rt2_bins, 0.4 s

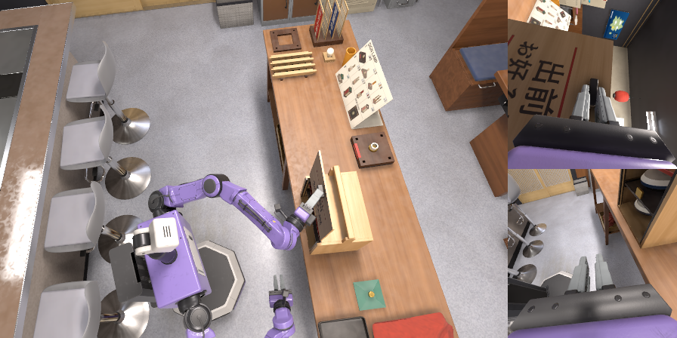R 417 -223 164, 26 80 -54, 95 -31 0, 16. L 651 -29 516, 88 47 3, -1 -4 100, 16. Base. Camera 328 -304 1602, 12 39 -91, 93 -38 -4

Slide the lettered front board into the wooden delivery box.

0 125 124 127 129 127 132 213 128 128 128 128 128 128 255 128 128 128
